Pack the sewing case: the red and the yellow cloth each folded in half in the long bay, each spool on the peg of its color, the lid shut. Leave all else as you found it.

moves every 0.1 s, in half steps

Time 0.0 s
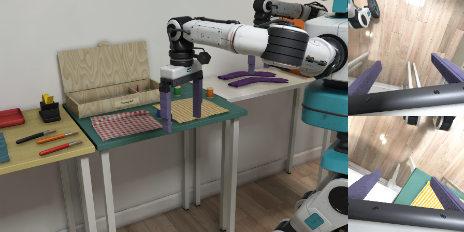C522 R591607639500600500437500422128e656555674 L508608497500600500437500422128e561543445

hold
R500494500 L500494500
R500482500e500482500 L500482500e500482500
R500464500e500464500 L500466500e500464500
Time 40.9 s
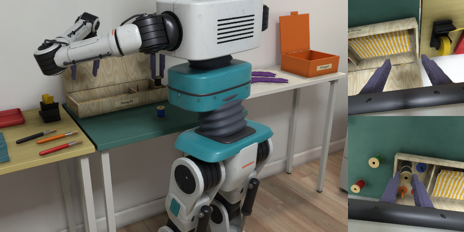C522 R481623675496600507415500448031e559548672 L407606627474587543415500448078e410565527

hold
R500500500
R498504499
R498506499
R498508499
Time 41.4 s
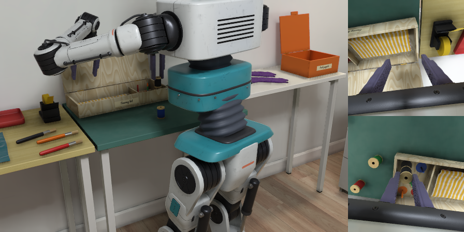C522 R481624675496600507415500448031e558548672 L407606627474587543415500448078e410565527

R500510500
R501512498
R501512498
R500512500
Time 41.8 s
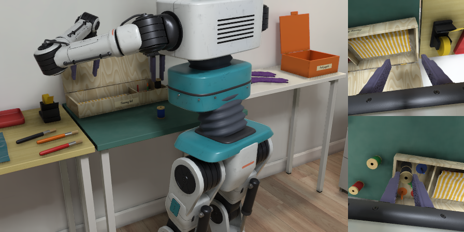C522 R481626674496600507415500448031e558549672 L407606627474587543415500448078e410565527

R500508500
R500504500
hold
hold
hold
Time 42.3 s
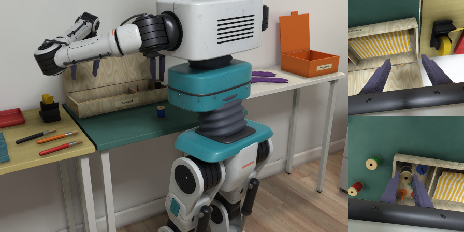C522 R481628674496600507415500448031e558550672 L407606627474587543415500448078e410565527

R500508500
R500518500
R500530500
R498536499
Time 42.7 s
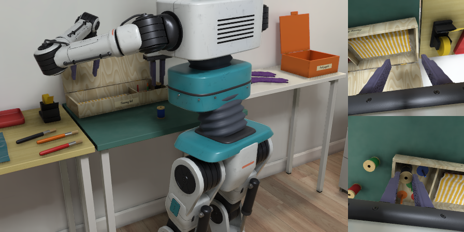C522 R481632675496600507415500448031e558552672 L407606627474587543415500448078e410565527

R500534500
R500524500502500501510
R500512500500500500504
R500502500500500500500
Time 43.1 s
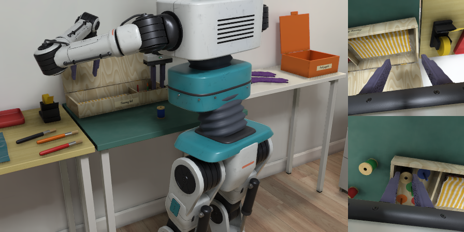C522 R481637675496600507414500448032e557554671 L407606627474587543415500448078e410565527

R498486499
R500472500500500500520
R500454496
R502446488
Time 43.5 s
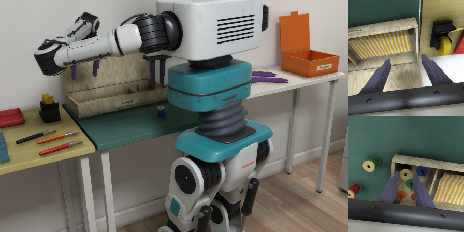C522 R481629674496600507415500448041e558552672 L407606627474587543415500448078e410565527

R504460465
R507482439
R510496409
R511502387
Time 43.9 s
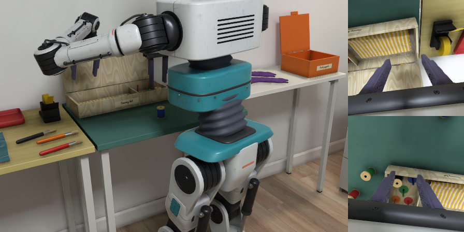C522 R482625658495600508415500448055e558549672 L407606627474587543415500448078e410565527

R512504376
R513504374e462496490
R513504374e453498485 Le500500500
R511504378
